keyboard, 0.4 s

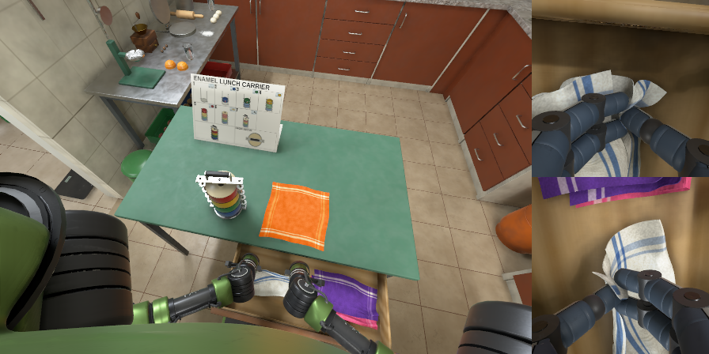R 107 903 113, 0 100 0, -21 0 -98, 0, tips 0 -6 144, 12 4 146, -12 2 145. L -58 940 145, -1 100 -1, 21 2 98, 0, tips 0 9 143, 12 -2 145, -12 0 145. Base. Camera 1670, 0 85 53, 100 0 0

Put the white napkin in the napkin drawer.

L> d1 r17 w1
